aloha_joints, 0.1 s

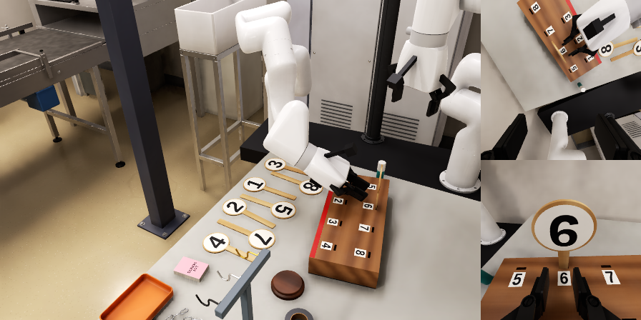R joints 1 19 31 119 77 49 -125, 469 82 929, -12 88 -46, 99 13 -2, 34. L joints 31 -21 -4 106 -1 94 2, 384 170 1158, 1 -2 -100, -43 -90 1, 89. Camera 1354 257 1628, -71 -43 -56, -48 87 -6
[0.539, -0.360, -0.066, 1.851, -0.010, 1.636, 0.027, 1.00, 0.024, 0.330, 0.534, 2.075, 1.338, 0.850, -2.189, 0.38]

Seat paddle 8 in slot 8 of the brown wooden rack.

[0.539, -0.359, -0.066, 1.851, -0.010, 1.636, 0.027, 1.00, 0.048, 0.204, 0.503, 2.137, 1.172, 0.803, -1.985, 0.38]
